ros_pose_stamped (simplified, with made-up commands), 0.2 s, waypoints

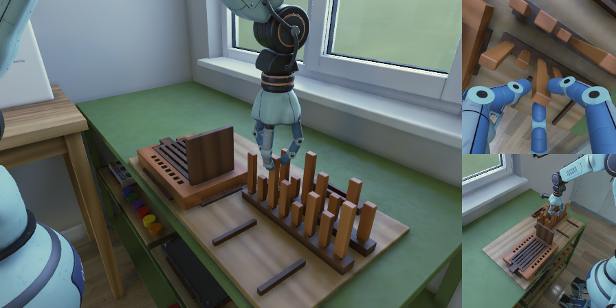R 457 -114 158, 0 0 -100, 0 -100 0, 25, tips 0 -20 147, 18 10 147, -18 10 147. Base. Camera 72 -510 466, 51 72 -47, 81 -58 -2
pose: {position: {x: 0.4575, y: -0.1144, z: 0.1580}, orientation: {x: -1.000, y: 0.000, z: 0.000, w: 0.001}}
gripper: {position: 0.0245}
thumb: {thumb_x: 0.0000, thumb_y: -0.0196, thumb_z: 0.1466}
index: {index_x: 0.0179, index_y: 0.0099, index_z: 0.1467}
middle: {middle_x: -0.0180, middle_y: 0.0104, middle_z: 0.1467}
base: {forward: 0.0000, left: 0.0000, turn_left: 0.000}

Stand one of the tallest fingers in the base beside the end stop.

pose: {position: {x: 0.4578, y: -0.1145, z: 0.1573}, orientation: {x: -1.000, y: 0.000, z: 0.000, w: 0.001}}
gripper: {position: 0.0155}
thumb: {thumb_x: 0.0000, thumb_y: -0.0147, thumb_z: 0.1466}
index: {index_x: 0.0130, index_y: 0.0080, index_z: 0.1467}
middle: {middle_x: -0.0136, middle_y: 0.0077, middle_z: 0.1467}
